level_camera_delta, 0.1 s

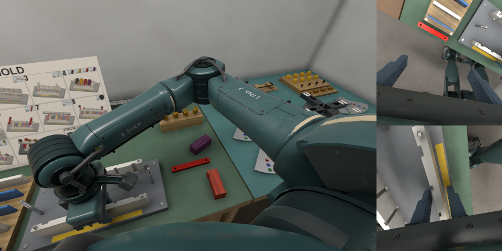R -194 414 140, -1 100 0, 30 0 -95, 29. L -420 223 5, 1 100 0, 85 -1 53, 110. Base. Camera 465, 0 69 72, 100 0 0

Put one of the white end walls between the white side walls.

R500496500 L500502501500498500500 B500500500
